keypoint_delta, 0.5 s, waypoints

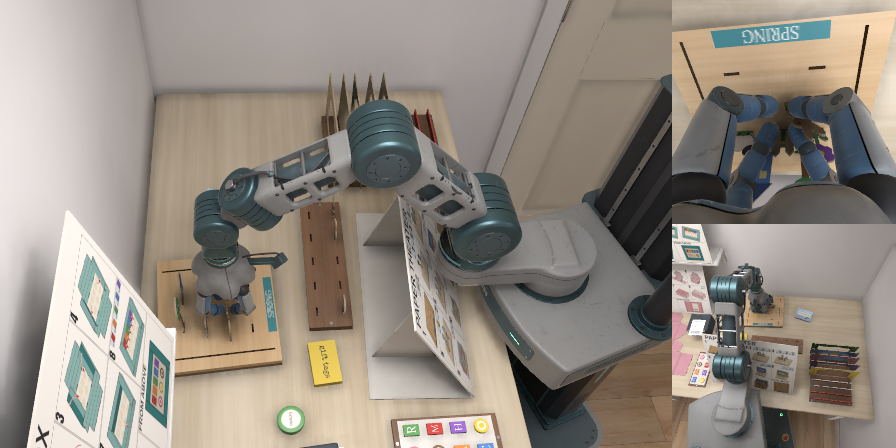R -120 1151 661, 1 100 3, -65 3 -76, 22, tips 0 -21 157, 20 0 157, 0 20 157, -21 0 157. Base. Camera 2017, 6 80 59, 100 -7 0

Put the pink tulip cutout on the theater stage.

R500466501505499504497500496t500498500i504500500m500504500r497500500 B500500500
